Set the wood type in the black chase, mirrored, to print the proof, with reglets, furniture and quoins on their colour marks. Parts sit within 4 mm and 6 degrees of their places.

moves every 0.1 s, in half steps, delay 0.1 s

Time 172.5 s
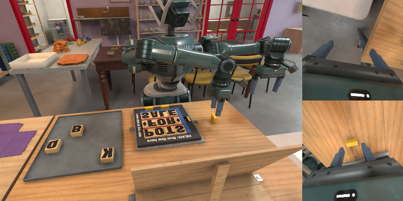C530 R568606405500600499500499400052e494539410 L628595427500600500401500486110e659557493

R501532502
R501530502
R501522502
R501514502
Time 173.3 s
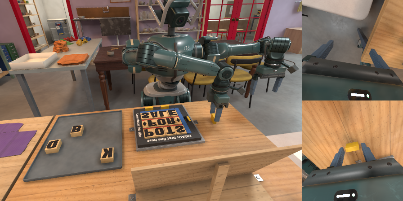C530 R568613405500600499500499400052e495542409 L628595427500600500401500486110e659557493

hold
hold
R500498500
R500488500
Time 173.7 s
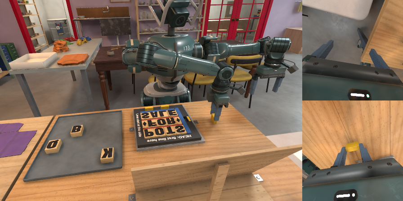C530 R568613405500600499500499400039e495542409 L628595427500600500401500486110e659557493

R497472499
R484450498500498500500
R468436495500496500500
R440448492500492500500
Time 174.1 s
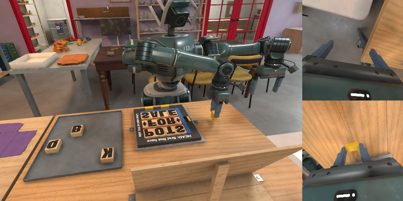C530 R567609405500600499500499400039e493539409 L628595427500600500401500486110e659557493

R417470491501490502500
R407488490501488502500
R405498491501488502500e410490495
R413510493500490500500e418494499
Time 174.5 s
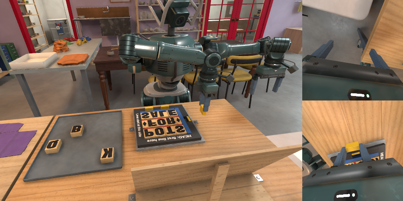C530 R550599403500600499508499400039e476534407 L628595427500600500401500486110e659557493

R430516492500490500500
R455520494
R479518497
R493512500
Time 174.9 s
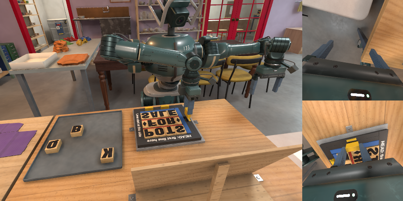C530 R535602401500600499514499401039e461535407 L628595427500600500401500486110e659556493

hold
R500500500500498500500
hold
R502500499500500500500
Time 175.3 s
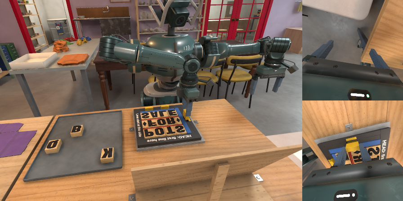C530 R534604401500600499515499401039e461535407 L628595427500600500401500486110e659556493

hold
R501504502
R502510503
R502512503
R498512501
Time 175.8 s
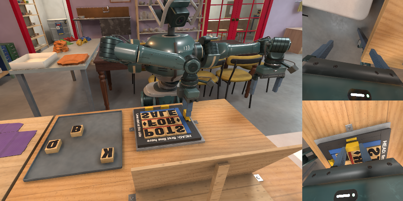C530 R535604401500600499515499401039e461536407 L628595427500600500401500486110e659556493

hold
R497502499
hold
R500504500
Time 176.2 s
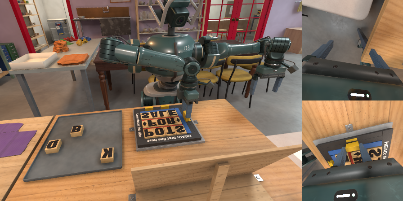C530 R534607402500600499515499401039e461537406 L628595427500600500401500486110e659556493

R500510500
R500518500
R500526500
R500534500
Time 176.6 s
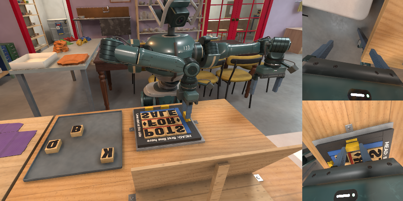C530 R534607402500600499515499401039e461537406 L628595427500600500401500486110e659556493

R498536501
R498536501
hold
hold
